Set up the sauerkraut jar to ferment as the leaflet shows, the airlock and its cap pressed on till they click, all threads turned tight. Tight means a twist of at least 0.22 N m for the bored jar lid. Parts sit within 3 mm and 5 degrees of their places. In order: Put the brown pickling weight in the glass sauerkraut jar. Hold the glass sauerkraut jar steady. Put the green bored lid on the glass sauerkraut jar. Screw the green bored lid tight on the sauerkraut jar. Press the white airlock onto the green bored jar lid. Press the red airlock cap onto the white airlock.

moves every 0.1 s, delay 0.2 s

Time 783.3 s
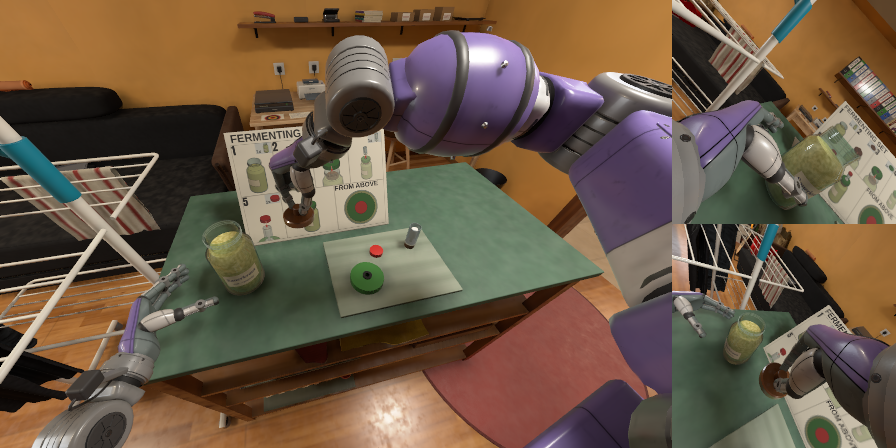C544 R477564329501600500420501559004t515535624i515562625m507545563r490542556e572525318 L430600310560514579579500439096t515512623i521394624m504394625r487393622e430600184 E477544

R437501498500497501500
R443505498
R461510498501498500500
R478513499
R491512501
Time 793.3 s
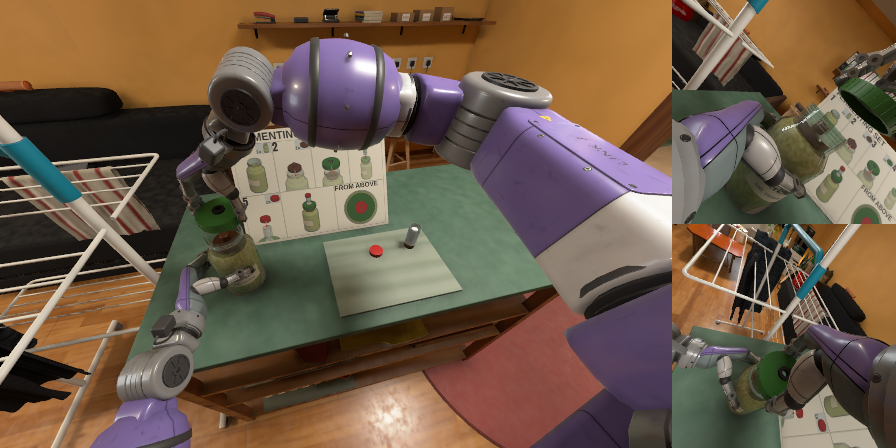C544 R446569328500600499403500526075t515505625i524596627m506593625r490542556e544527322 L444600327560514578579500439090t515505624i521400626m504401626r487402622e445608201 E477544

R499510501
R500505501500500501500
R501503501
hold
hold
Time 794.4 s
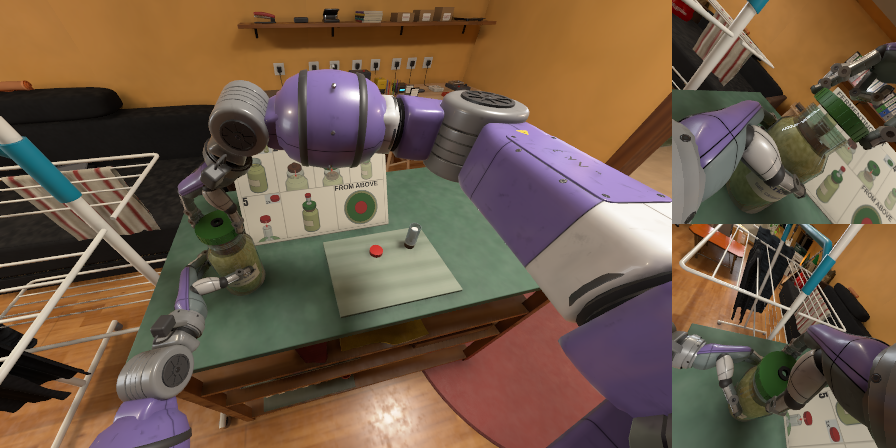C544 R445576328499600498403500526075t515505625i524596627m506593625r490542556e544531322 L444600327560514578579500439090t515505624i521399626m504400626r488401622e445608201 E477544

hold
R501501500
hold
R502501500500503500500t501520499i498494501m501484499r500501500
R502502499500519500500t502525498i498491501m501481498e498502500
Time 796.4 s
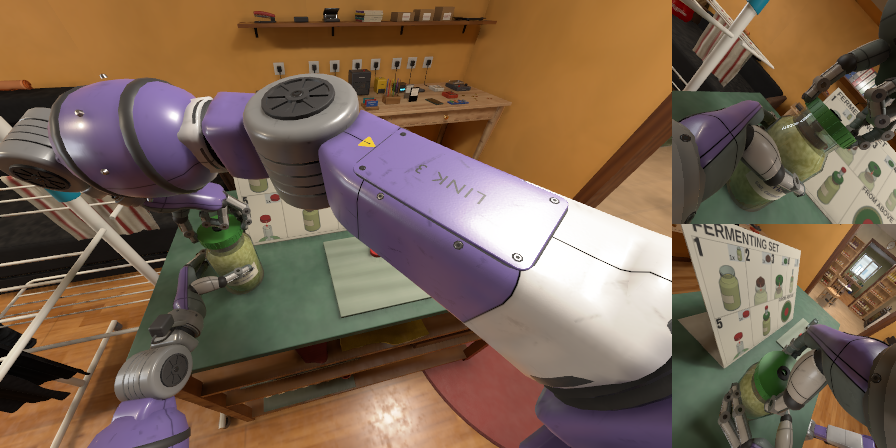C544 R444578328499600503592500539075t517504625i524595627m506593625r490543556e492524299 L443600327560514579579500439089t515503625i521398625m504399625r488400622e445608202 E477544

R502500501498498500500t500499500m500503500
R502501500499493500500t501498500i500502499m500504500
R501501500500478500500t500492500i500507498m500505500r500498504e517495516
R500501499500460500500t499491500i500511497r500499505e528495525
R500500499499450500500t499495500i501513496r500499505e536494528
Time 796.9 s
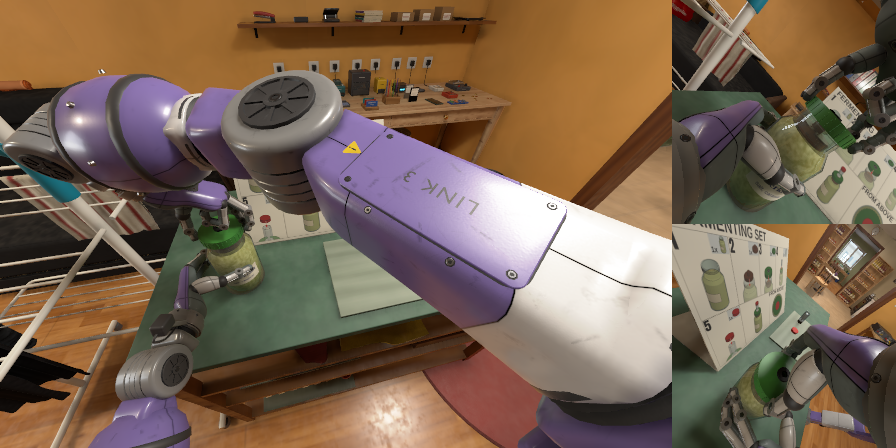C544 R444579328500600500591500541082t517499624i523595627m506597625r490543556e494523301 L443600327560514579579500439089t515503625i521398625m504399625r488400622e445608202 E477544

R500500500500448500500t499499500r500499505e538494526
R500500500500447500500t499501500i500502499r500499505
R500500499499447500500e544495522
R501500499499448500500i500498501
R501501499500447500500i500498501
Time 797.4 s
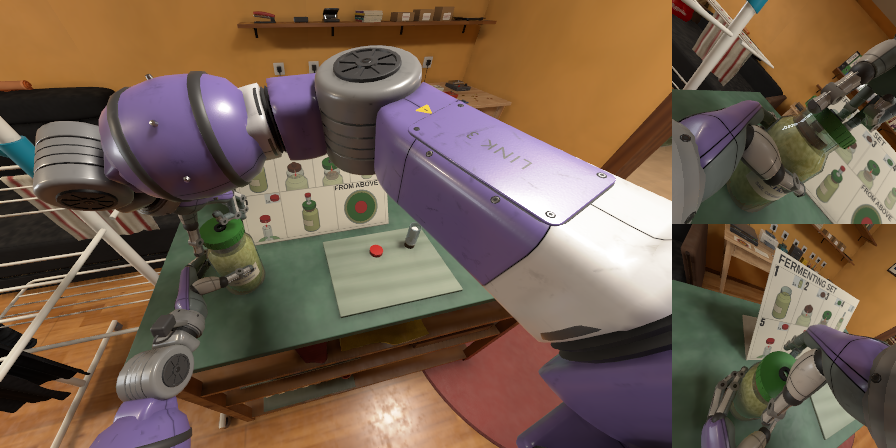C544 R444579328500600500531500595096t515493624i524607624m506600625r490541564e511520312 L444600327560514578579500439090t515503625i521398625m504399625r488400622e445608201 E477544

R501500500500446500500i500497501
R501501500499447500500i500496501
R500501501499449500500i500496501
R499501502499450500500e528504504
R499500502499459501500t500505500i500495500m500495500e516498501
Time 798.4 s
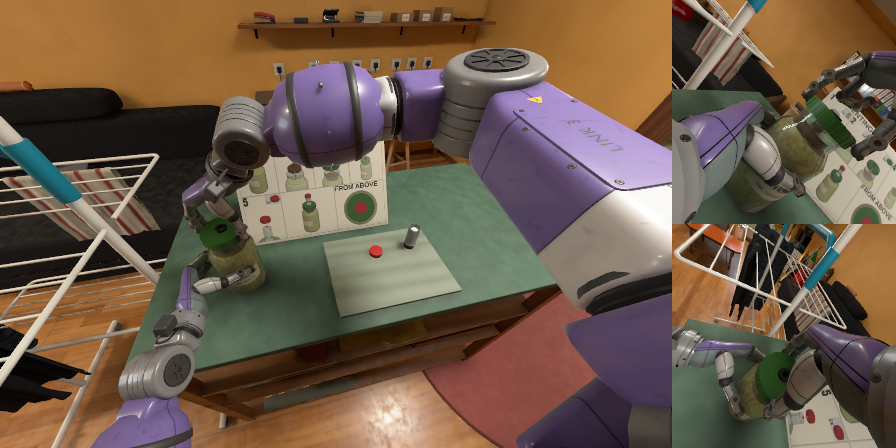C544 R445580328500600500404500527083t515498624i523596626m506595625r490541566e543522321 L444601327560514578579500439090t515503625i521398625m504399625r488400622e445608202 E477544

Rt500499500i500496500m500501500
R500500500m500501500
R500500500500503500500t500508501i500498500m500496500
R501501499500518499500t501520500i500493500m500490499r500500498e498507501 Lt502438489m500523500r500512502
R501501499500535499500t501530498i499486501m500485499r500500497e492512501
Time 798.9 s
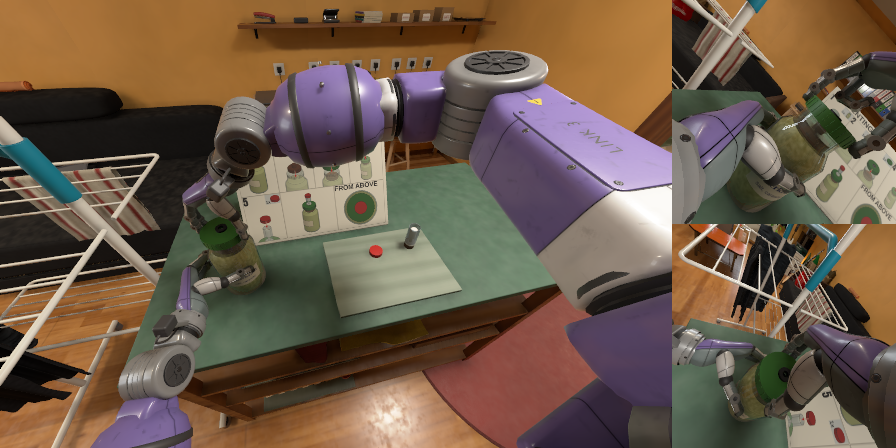C544 R445580328500600500403500526078t515500624i524592625m506593625r490541566e543522322 L444601327560514578579500439090t515503625i521398625m504399625r488400622e445608202 E477544

R501501499500546500500t502529497i499484500m500483498
R500501499500551500500i498483500r500500497
R500501499500554500500m499482498r500500497
R500500499500557499500t501526498i498482501
R500500499500556499500r500500497
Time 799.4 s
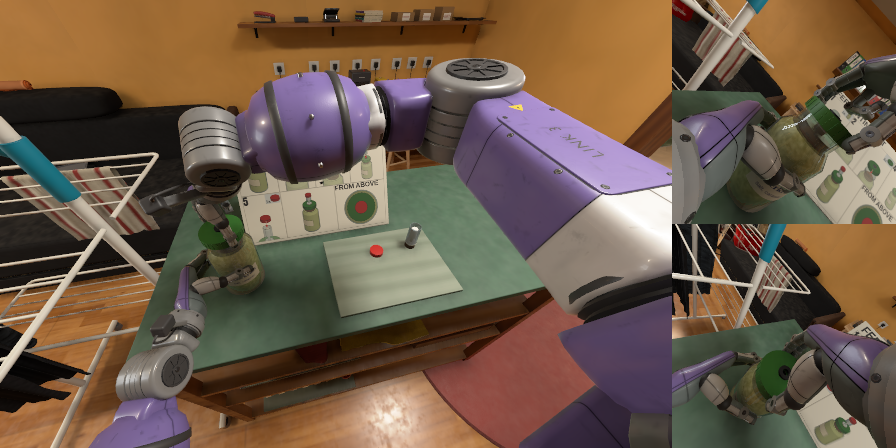C544 R445579328500600499445500583073t516506625i524594625m507594625r490541562e531523320 L444600327560514578579500439090t515503625i521398625m504399626r487400622e445608201 E477544

R500501499500555499500e449500481
R500501499500557499500e451498477
R500501500500556499500t499528497i499484500r500501498
R500500500500556499500
R501501501500556499500t499530497i499486500m500486499e458507469
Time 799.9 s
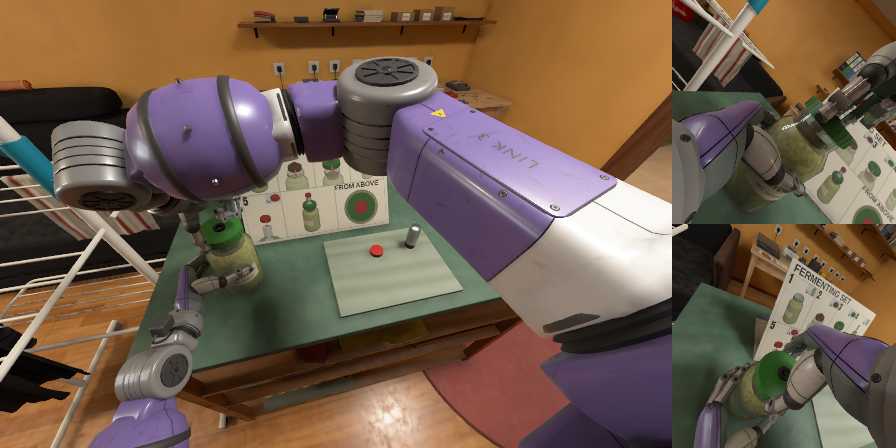C544 R444579328499600499533501594073t517504625i524592626m506592625r490541558e511522313 L443600327560514579579500439090t515503625i521398625m504399626r487400622e445608201 E477544

R502501501500544499500t499515500i499493501m500493500e468499472
R502500500500528500500t501501500i500501500m500501500r500499501e479497481
R502500501500513500500t501500500i500502500m500502500
R502500501500504500500t501500500i500503500m500503500
R502500501500499500500t501500501i500503500m500503500
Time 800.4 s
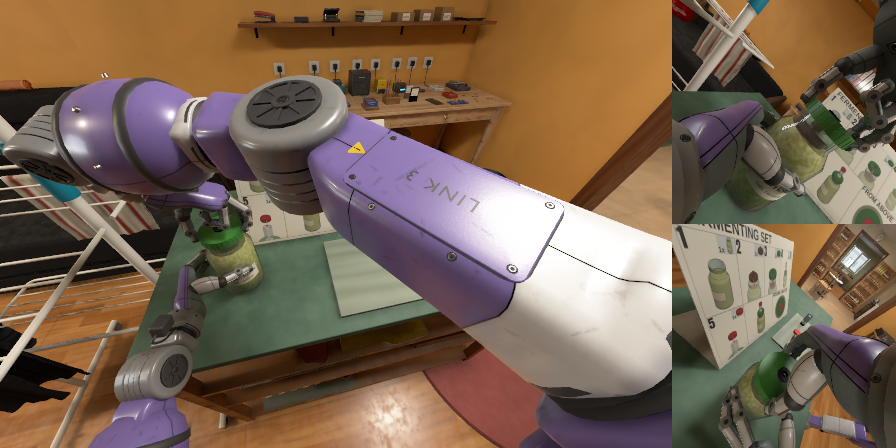C544 R445579328500600500594500535076t516500624i524591626m506591625r490541557e491524298 L443600327560514579579500439090t515503625i521398625m504399626r487400622e445608201 E477544

R502500501500494500500t501500501i500503500m500503500
R500500501500481500500t500495500i500507500m500507500r500500503
R499501500500464500500t499494500i499505500r500499505e527495522
R499500499500451500500r500499506
R500500500500447501500t499499500r500500505e539495528
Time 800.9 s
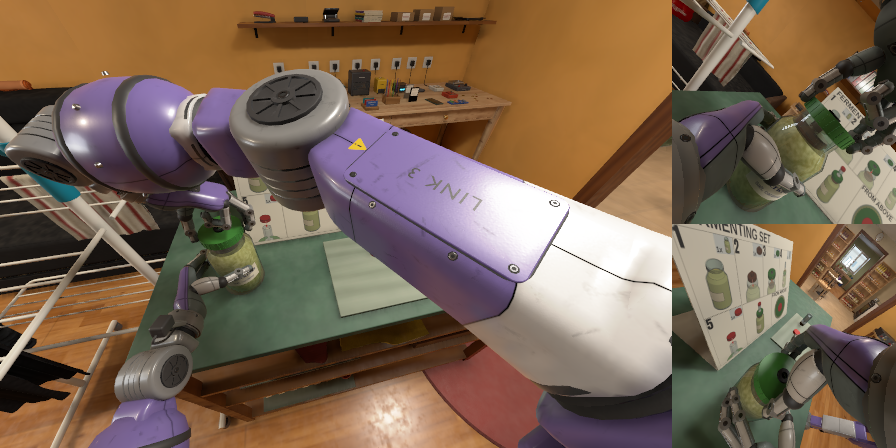C544 R445579328500600500590500544085t517497625i524597626m507596625r490541558e494523301 L444600327560514578579500439090t515503625i521398625m504399626r487400622e445608201 E477544

R500500500500446500500i500501500
R500500499499448500500
R501500499499447500500t500501500r500500501e547500521
R501501500499446500500
R501501500500447500500
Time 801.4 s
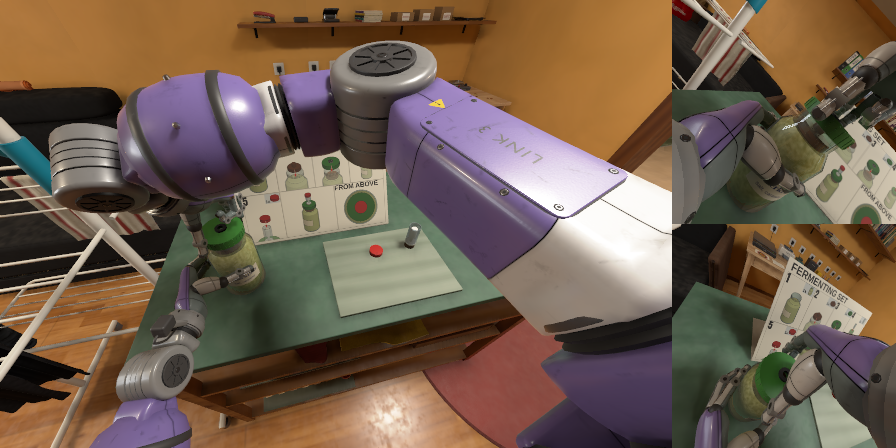C544 R445579328500600500516500599093t515493624i524601626m507600625r490540565e514519314 L444600327561514578579500439090t515503625i521398625m504399626r487400622e445608201 E477544

R500500500500448500500
R500501501499449500500
R499501501499450500500e528503504 Lt501439489m500524499
R499501502499456501500t500504500i500497500m500496500e518496501
R499500502499471501500t500505500m500495500
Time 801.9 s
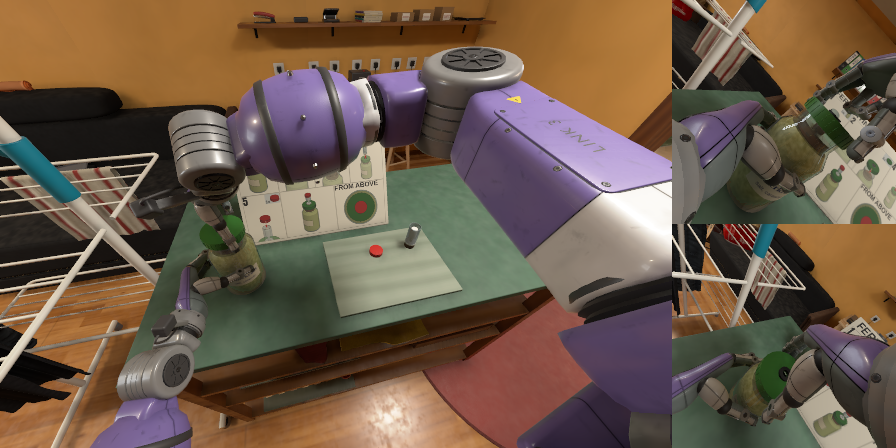C544 R445579328501600500427500568092t515493624i524601626m507600625r490540566e537521321 L444600327561514578579500439090t515503625i521398625m504399626r487400622e445608201 E477544

R499500501499484501500i500497499m500495500
R500501500499493500500t499504500i500497499m500495500
Rt499504500i500497500m500495500
Rt500504500i500495500m500495500
Rt500501500i500494500m500499500
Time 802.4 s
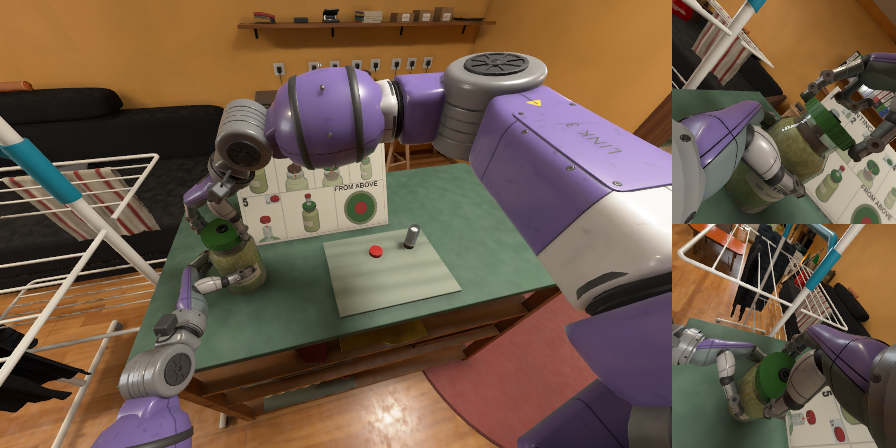C544 R445580329500600500403500525080t515500625i523595625m506593625r490540566e543522322 L444601327561514578579500439089t515504625i521400626m504400626r487401623e445608202 E477544

R500501500500507500500t500499500e499500500
R501501499500524499500t500504500i500499500m500498500e496509501
R501501499500538499500t501516501i499494501m500492500r500500498e490512501
R501501499500547500500t501527499i499487501m500486499r500500497
R501501499500553500500t501529498i499483500m499483498r500500497
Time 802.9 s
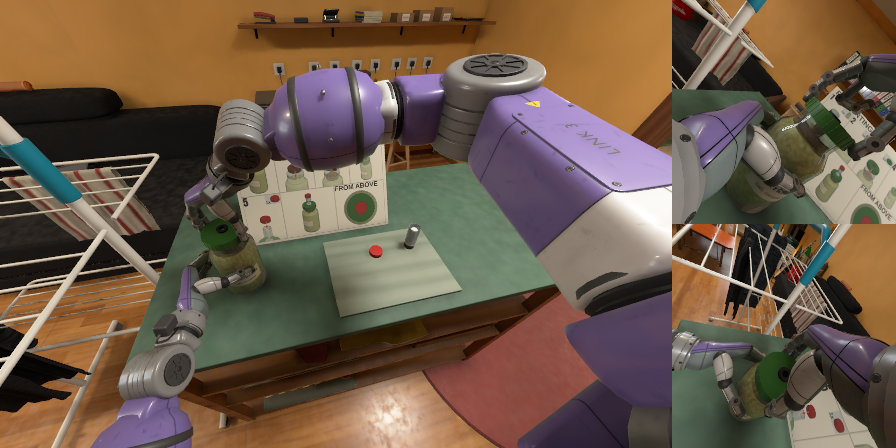C544 R445580328500600500408500540077t515501624i524592625m507593625r490540566e542523322 L444601327561514578579500439089t515504625i521399626m504400626r487401623e445608202 E477544

R500501500500556500500t500527498r500500497
R500501500500556499500m499482498r500500497
R501501499500557499500m500483498r500500497e448495483
R501501500500556499500r500500497
R500501500500557498500e450502476
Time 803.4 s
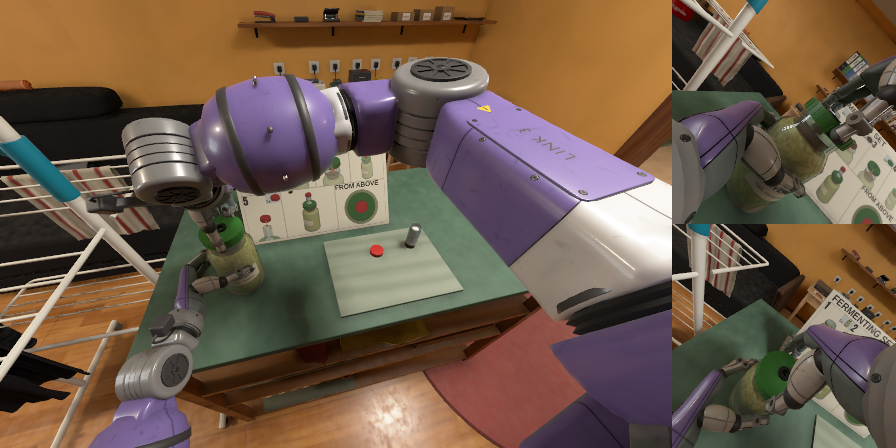C544 R445579328499600499488501599073t516504625i525592625m506592625r490540561e520522317 L444600327560514579579500439089t515504625i521399625m504400626r487401623e445608202 E477544

R500501500500556498500t499528497m499485498r500501497
R501501501500555499500
R502501501500553499500t499525498i498488500m500488499e461503470
R502500500500540499500t500511500i499496500m500495500r500500501e470494473
R502500500501524500500t501501500i500502500m500501500r500499502
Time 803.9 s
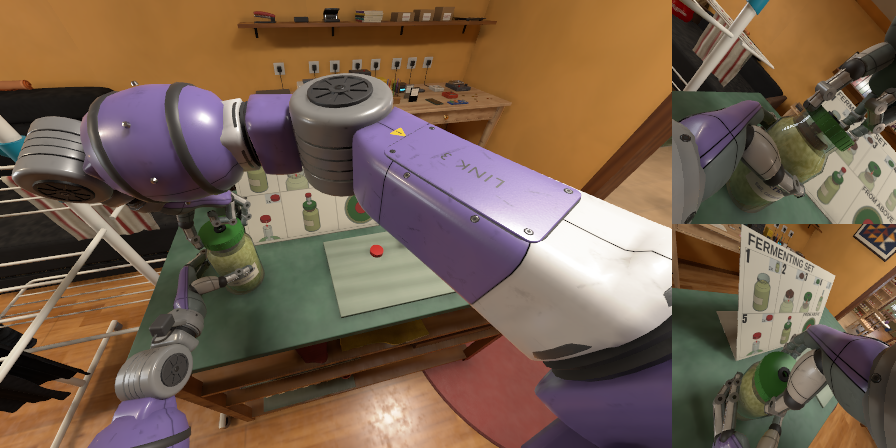C544 R445580328499600499579501561073t516502625i525590625m506590625r490541557e497525303 L443600327560514579579500439089t515504625i521399626m504400626r487401623e445608202 E477544

R502500501500510500500t501500501i500503500m500502500
R503500501500503500500t500500501i500503500m500503500
R502500501500497500500t500501501i500503500m500504500
R501500501500492500500t501500501i500505500m500506500
R500501500500476500500t500496500i500508500m500507500r500500503
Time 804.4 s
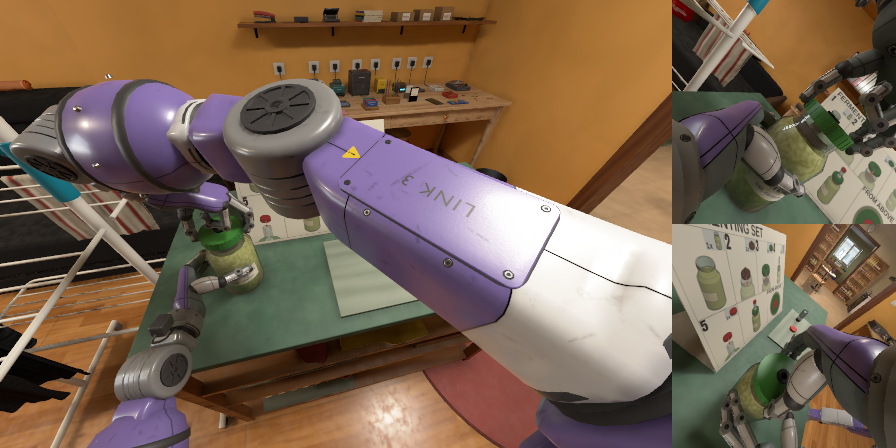C544 R445580328500600500595500533080t516497624i525592625m507592625r490540559e492525299 L443600327560514579579500439089t515504625i521399625m504400626r487401622e445608202 E477544

R500501499500458500500t499496499i499506500r500500505e529495525
R500500499500449500500t498496499r500500505
R500499500500447500500t499500500i499500500r500500504e540495526
R500499499500447500500
R501500499499447500500r500500502e545497522
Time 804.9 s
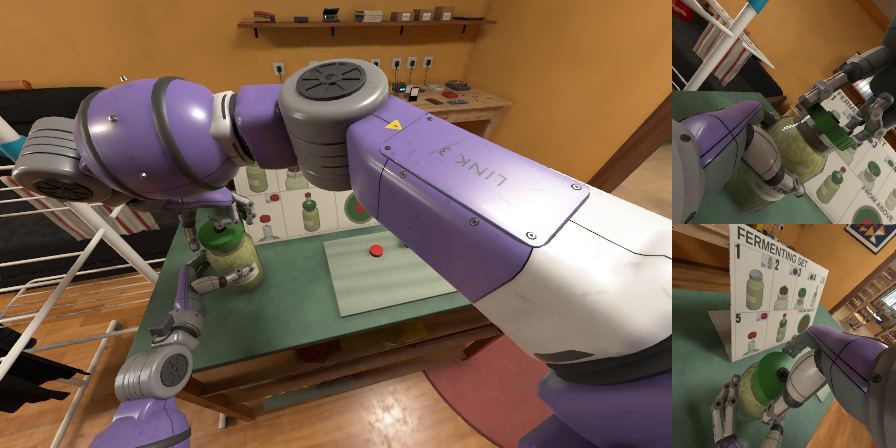C544 R445580328500600500556500583094t515492624i524601625m507600625r490540564e507521310 L443600327560514579579500439089t515504625i521399625m504400626r487401622e445608201 E477544

R501500499499448500500
R501500500499447500500
R501500500500447500500
R500501500500448500500
R500501500499449500500
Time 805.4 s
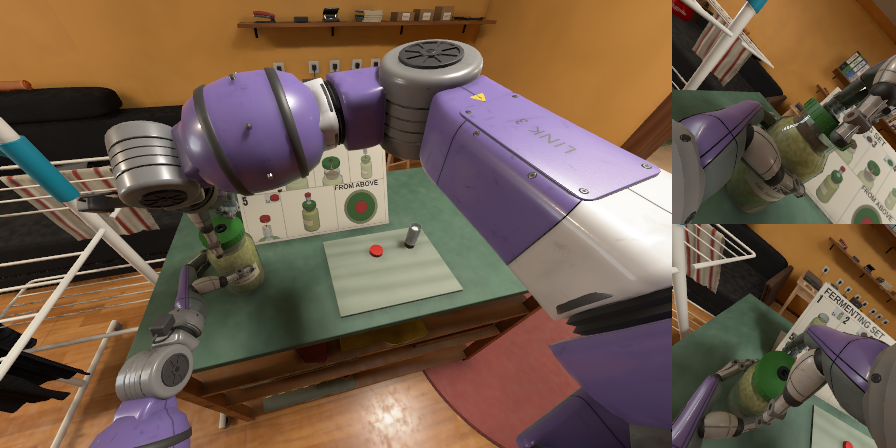C544 R445579328501600500461500592092t515493625i524600625m507600625r490540566e531520320 L444600327560514578579500439089t515504625i521399625m504400626r487401623e445608202 E477544

R499500501499450500500i500499500m500499500e526502503
R499500502499460501500t500504500i500494500m500495500e516498501 Lt502437489m500522499r501510501
R499500502499475501500
R500501501499487501500t500504500i500495500m500495500
Rt500503500i500495500m500495500
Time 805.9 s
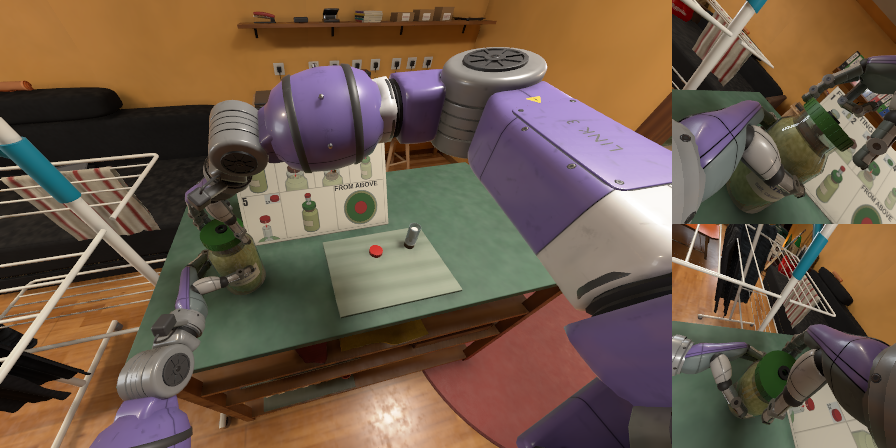C544 R445580328500600500405500532086t515496625i524596625m507597625r490540566e543521321 L444600327560514578579500439089t515504625i521400626m504400626r488401623e445608202 E477544

Rt500504500i500499500m500495500
Rm499500500
Rt500503499
Rt500503499
Rt500504500m500499500
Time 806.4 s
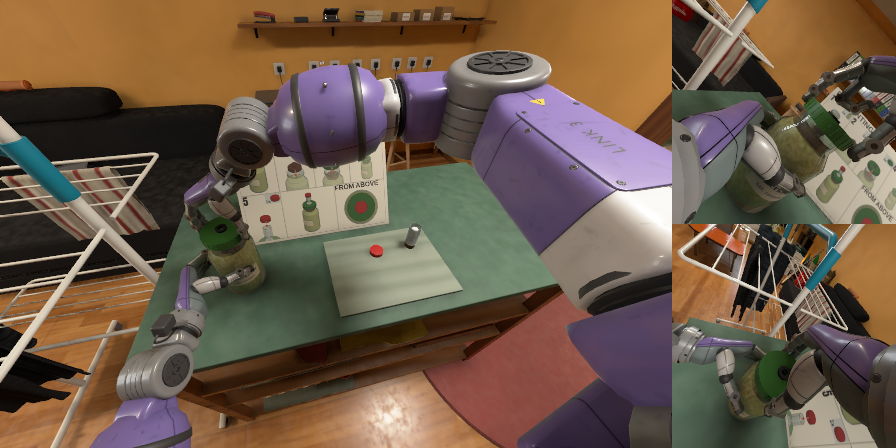C544 R445580328499600500403499526079t515501625i524595625m506595625r490540566e544522321 L444600327560514578579500439089t515504625i521399625m504400626r488401622e445608202 E477544

Rt500506500m500499500
R500501500500505499500t500506500
R500501499500522499500t500508500i500494501m500495500r500500499e495502500
R499501499500538500500t501518499i499488501m500489500r500500497
R498500499500546500500t502529497i498482501m500484499
R498500499500548500500t502531497r500500497
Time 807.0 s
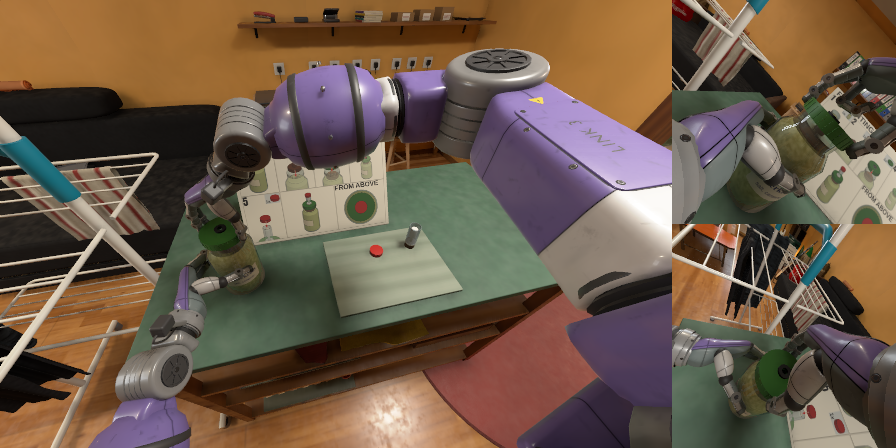C544 R446580328501600500408501538075t515506624i524596625m506596625r490540566e542522321 L443600327560514578579500439089t515504625i521399625m504400626r488400622e445608201 E477544

R497501500500548500500t503532496i499483501m500485499r500500497
R497500500500548500500t504533496r500500497
R497500501500540500500r500500497
R497501501500533500500r500501497
R498501500500529499500e473497489
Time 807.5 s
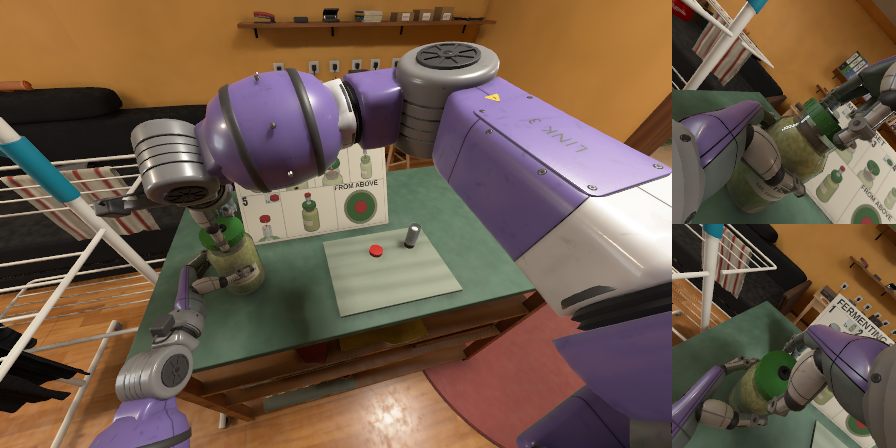C544 R445580328500600499477500597073t514505624i524593626m506593625r490540560e523520318 L444600327560514578579500439089t516504625i521399625m504400626r487401622e445608202 E477544

R498501500500528499500
R498501500500528499500t506533496i498485500r500501498
R498501500500528500500
R498501500500528500500e478511489
R498501501500528500500r500501499 Lt499437489i500526504r500511501
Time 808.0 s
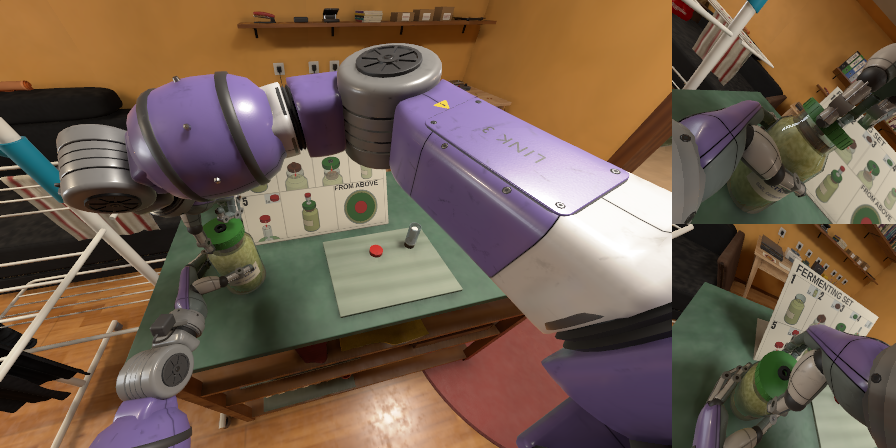C544 R445580328500600500530500595073t513505624i524593626m506593625r490542557e510521312 L444600327561514578579500439089t516504625i521399625m503400626r487401622e445608202 E477544

R498501501500529499500t508533495
R499501500500527500500
R499501500500521500500t512533495
R499501501500515500500
R500500500500497500500t517533496i496485500m498484498 L500500501500500500500
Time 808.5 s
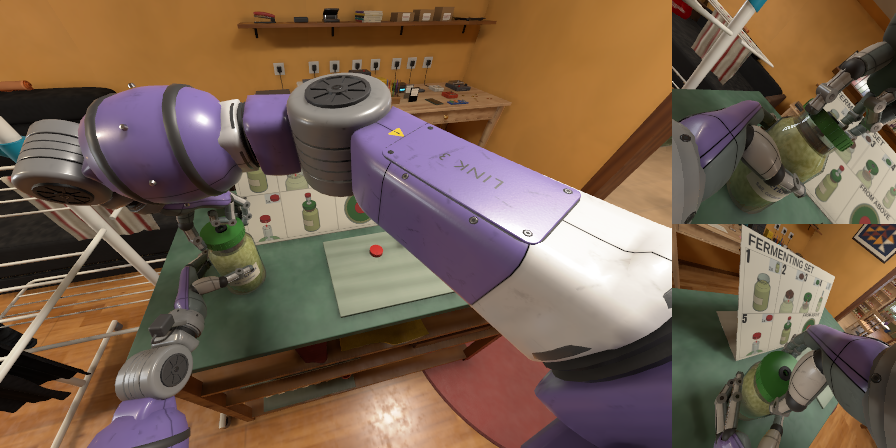C544 R444580328500600500571500570072t508506624i525593625m507594625r490543556e500526306 L444600327561514578579499438090t515504625i521398625m503400626r487401622e444608201 E477544

Rt520533496m497483498
hold
L500501501
Rt517533495i497484500
Rt512524498i498489500m499489499 Lt500454497i500518503m501515500r500507501
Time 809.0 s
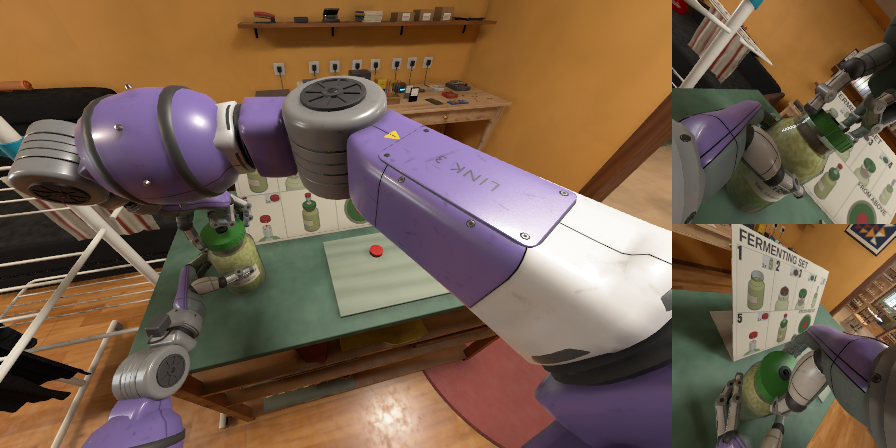C544 R444580328500600501570500571073t511506624i524593625m506594625r490543556e501525307 L444600327563513577577499437090t514504625i521398625m503400626r487401622e442607201 E477544

R499500502t504507500i499497500m500497500 L499500501t499487502i500505502m500504501r500502500
R499499502t500499500i500501500m500501500 Lt500501500i500499500m500499500r500499500
Rt500499500i500501500m500501500 Lt499501500i500499500m500499500r500498500
Rt501499500i500502500m500502500 Lt500500501i500499500m500497500r500497500
R499500500t501499500i500503500m500502500 Lt500499501m500497500r500497500
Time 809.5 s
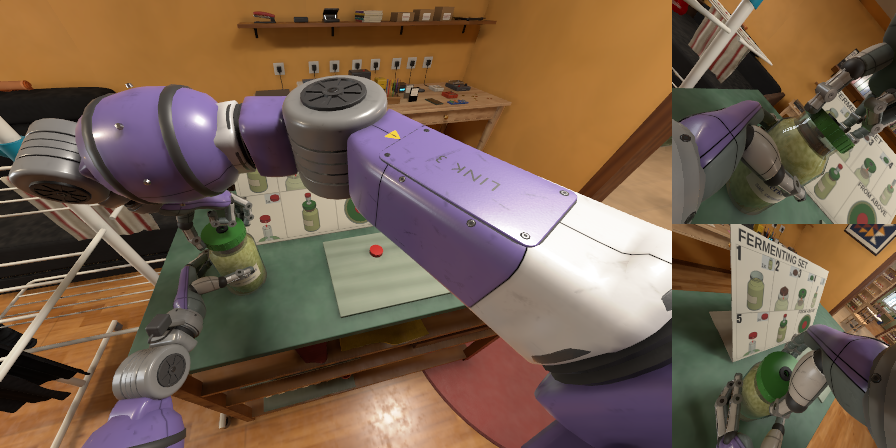C544 R445580328500600501571500571077t510503624i524594625m506595625r490543556e501525307 L444600327563514577578499437095t515509624i521397625m503400626r487401622e442608201 E477544

R499498500t505502501i500495500m500499500r500497510 Lm500497500r500497500
R500489500i500488500m500499500 L500499501
R503480500i500487500 L499499499t501497501
R514477502500497500500t501508500i499497500m500497500 L494499492t501496501
R527479507500495500500t501510500i499501501m500494500r500501499 L488498484
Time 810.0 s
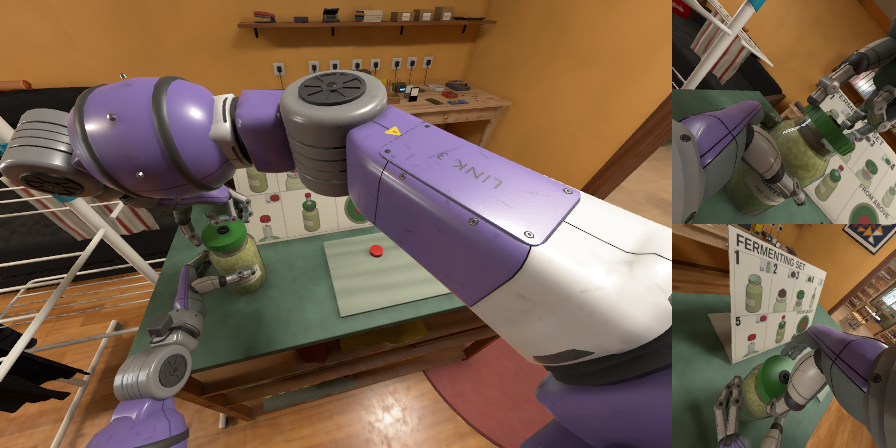C544 R445575328500600501571500570072t514504624i524586625m506596625r490540565e501522307 L444600326562514578578500438096t513511623i521397625m503396626r487396622e444608201 E477544

R543484511500493500500t501511500i499500501m500493500r500501498e547471521 L485496479t501497500
R556490514500491500500t500501500i500491500m500496500r500500501e559457517 L482493477t500502499i500498499r500499500
R562496515499489499500t500502500i500490499m500493500e564457511 L483491477t500504499i500497499m500499499r500498500
R563499515499488499500t500502500i500491499m500489500e566471508 L483489478t500504499m500498499r501498499
R561502514499488499500t500503500i500495500m500488500e568486506 L486490482t500503500r501498499
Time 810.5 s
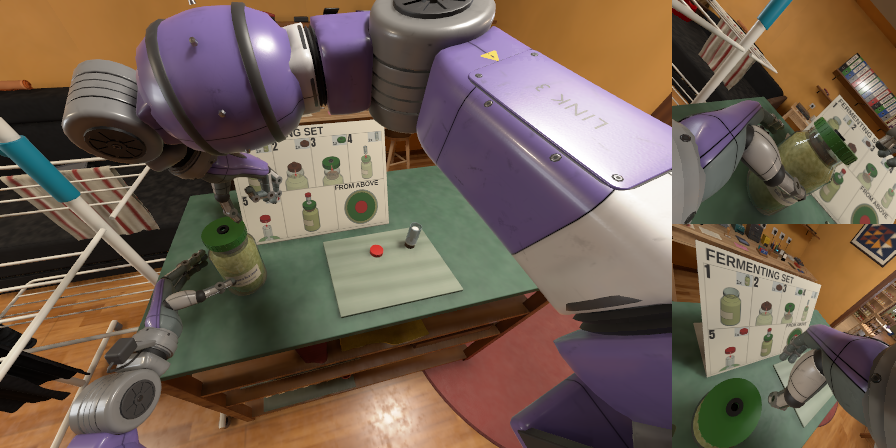C544 R465568333499600501562499578057t515514625i523581626m506589625r490540565e520510314 L436597317561514578578499438096t515508624i521398625m503396626r487396622e438605193 E477544

R560505514499488499500t500503500i500496500m500490500e570497503 L490492487t500497501i500503501m501502500r500502499
R562506515499487500500t500503500m500495500 L495494493t501494502i500502501m501501500r500504500
R560507515500487500500t500504500m500497500 Lt501485504i500506502m500503501
R561509515500487499500t500506499i500497500m500497499 Lt500498501i500501500m500499500
R561511515500487499500t501516497i499491499m500492498r500500497 L500500500t500493501i500502501m500502500
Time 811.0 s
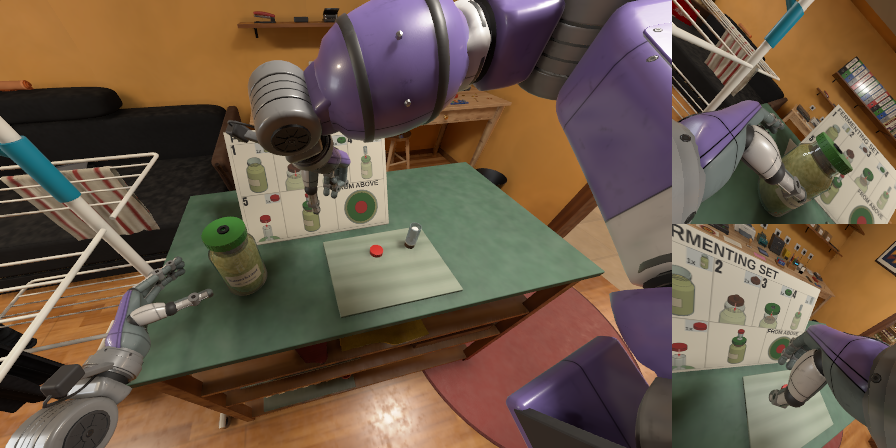C544 R502570341499600500540500592040t515518625i523573625m506574625r490540566e565505315 L431593310562514578578499438092t515505625i521399626m504396626r487397622e431601184 E477544

R561513515500487500500t500504500i500499500m500498500r500500499e569521471 Lt500485501i500507501m500505500
R558515514500488500500t499496501i501503500m500503501r500500501e564531467 Lt501470501i500513502m500509500
R558518514500489500500 Lt501473499i500513502m500508500
R557522514500489499500r500500501 Lt500521497i500490498m500497500
R551527512500490499500t500498500 Li500486497
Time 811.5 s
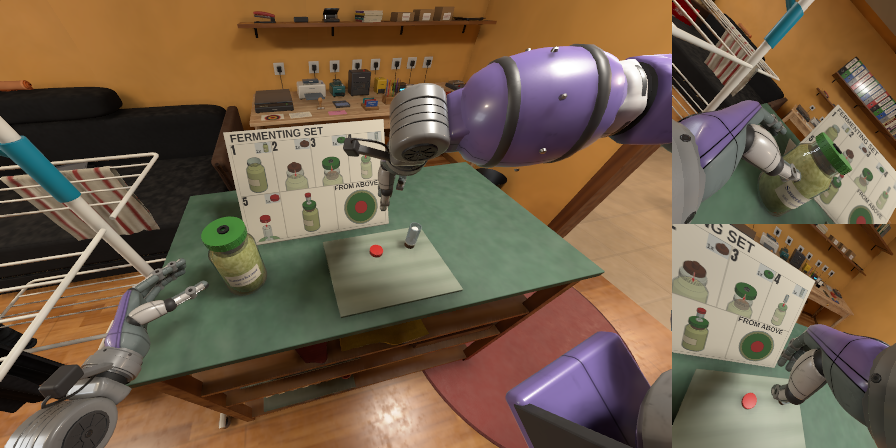C544 R534578349499600500517500599035t515522624i524572625m506573625r490540566e601519299 L431593310562514578578500438053t516477627i521413628m504404626r487398622e431601184 E477544

R542530509500492500500 Lm500495499
R526529506500495500500
R512523503
R503515501
R500508500
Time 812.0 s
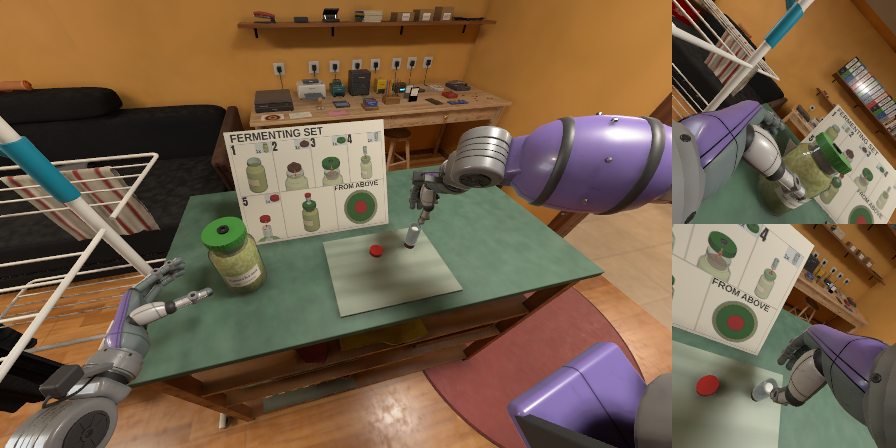C544 R552591353500600500504500600038t515521624i524573625m506573625r490540566e612529286 L431593310562514578578500438093t515507625i521399625m504399625r487398622e430601184 E477544

R499503500
R500502500
R500501500500499500500
hold
R500500500500500500500
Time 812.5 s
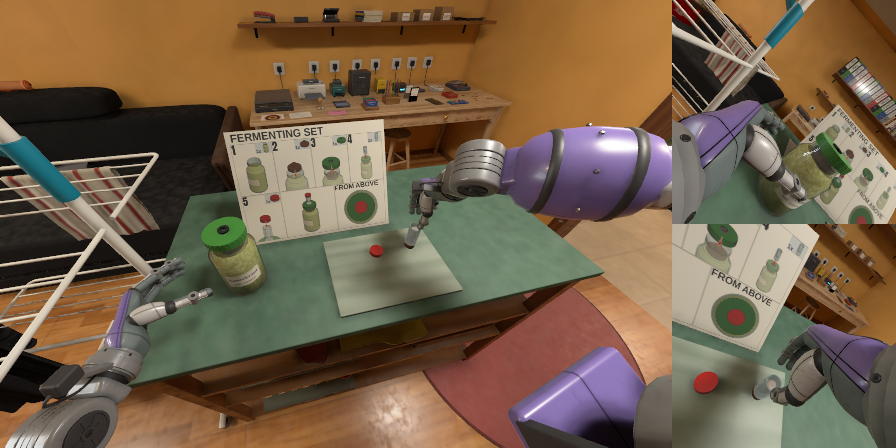C544 R552595353500600500504500600038t515520624i524573625m506573625r490540566e613530286 L431593310562514578578500438093t515507625i521399625m504399625r487398622e431601184 E477544

hold
R500502500
R500510500
R500518499
R501524499
R501525500
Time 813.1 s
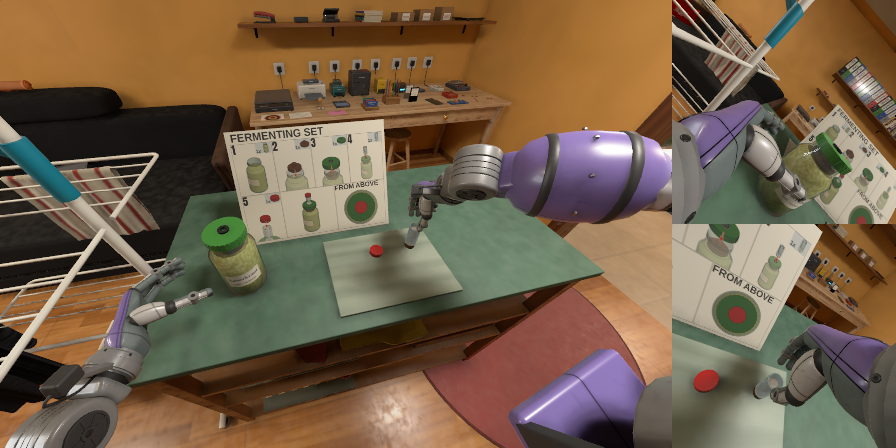C544 R552599353500600500504500600038t515520624i524573625m506573625r490540566e612530287 L431593310561514578578499438093t515507625i521399625m504399625r487398622e431601184 E477544

R501523500
R500518500t500504500i500498500m500497500
R500511500t500505500i500496500m500495500
R500505499t500505500
Rt500504500i500496500m500495500
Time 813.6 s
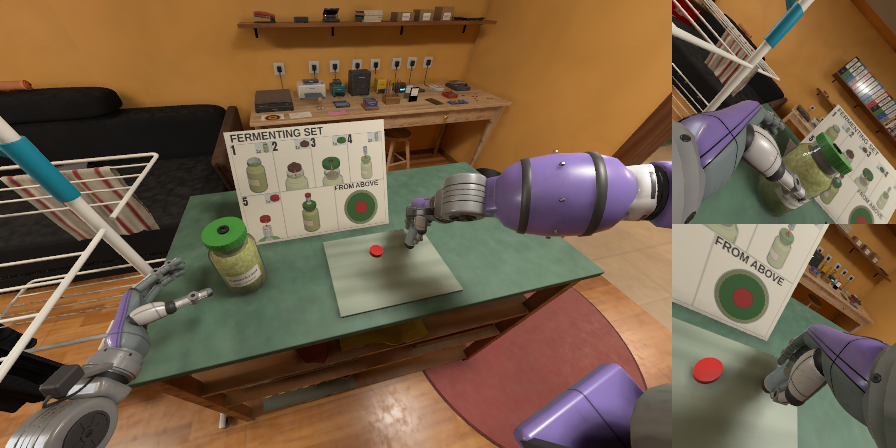C544 R553609353500600500504500600033t515523624i524571625m506571625r490540566e610532290 L431593310561514578578499438093t515507625i521399625m504399625r487398622e431601184 E477544

R500500500t500504500i500496500m500495500
Rt500499500i500496500m500495500
Rt500499500i500496500m501500500
Ri500496501
Rt500502500i499501501m500499500
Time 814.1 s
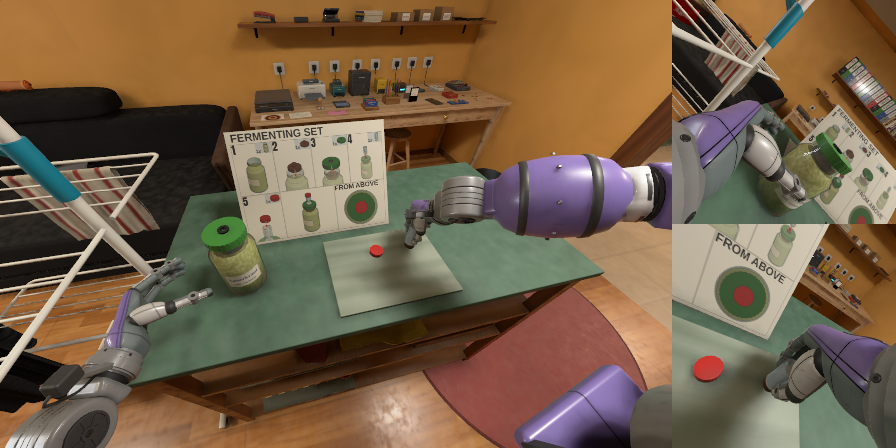C544 R553610353500600500504500600026t515524625i524565625m506565626r490540566e610532290 L431593310562514578578499438093t515507625i521399625m504399625r487398622e431601184 E477544

Rt501515496i499495498m499492497r500500498
Rt502525492i498490496m499488495r500500497
R500499500t502523493r500500497
R500492500t502523492i498489496m500489495r500500497
R498483499i498488496r500500497
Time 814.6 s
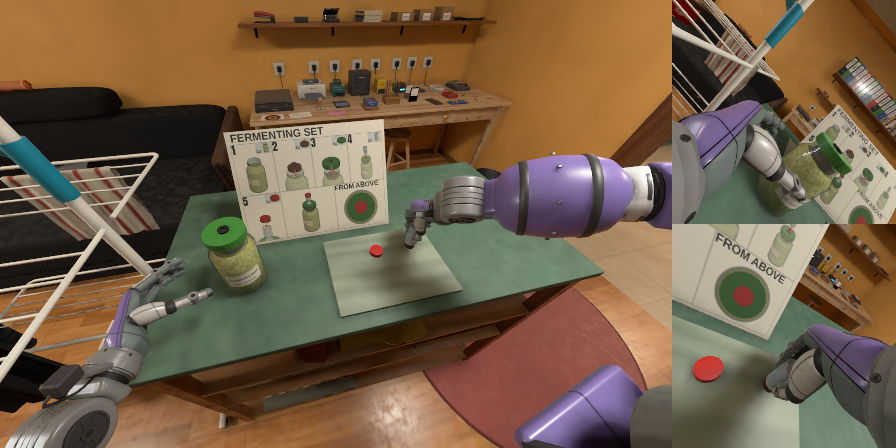C544 R553609353500600500504500600022t515527624i524565625m506564625r490540563e610532290 L431593310562514578578499438093t515507625i521399625m504399625r487398622e431601184 E477544

R492471498t502524492m500488496r500500497
R483461497r500500497
R469458493500499500500t502525491i498487496m499488495r500501497
R456460489t502527490m499487494r500501497
R448463487500499500500t503530489i498485495m499485494
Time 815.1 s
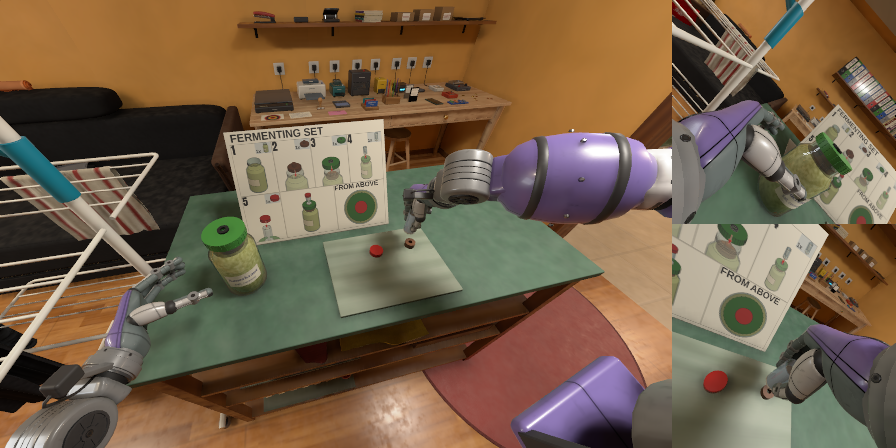C544 R545593351500600500503500600022t515528624i523564625m506564625r490541559e610529290 L431593310562514578578500438093t515507625i521399625m504399625r487398622e431601184 E477544

R446469487500499500500t503531488i498484494m500484493r500501498
R442471487500499500500
R442475486r500502499
R442478486500499500500
R439479485500498500500e443478525
